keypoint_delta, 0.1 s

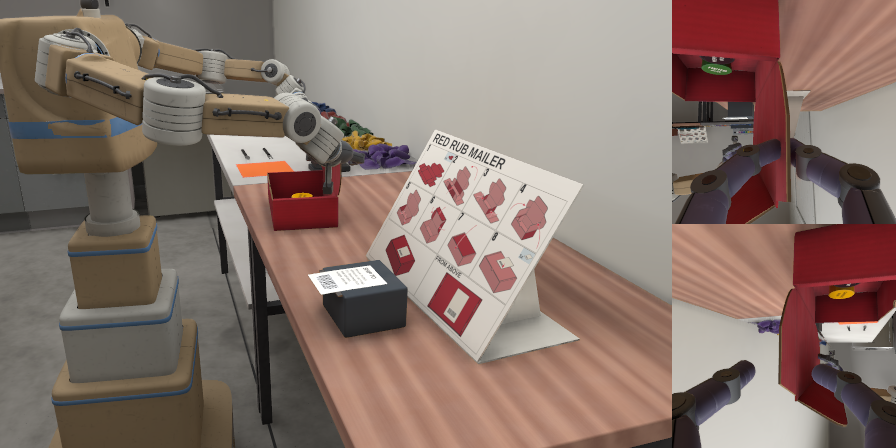R 4 315 1237, 14 40 90, -99 0 15, 45, tips 0 -31 146, 0 30 146. L -46 332 1587, 39 41 -83, 90 0 43, 0, tips 0 5 145, 0 -7 146. Base. Camera 502, 0 35 94, 100 0 0

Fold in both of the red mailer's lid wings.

R500500500505500499496500501i500500500 L500500500504499502496499498t500472481i500541468 B500500500
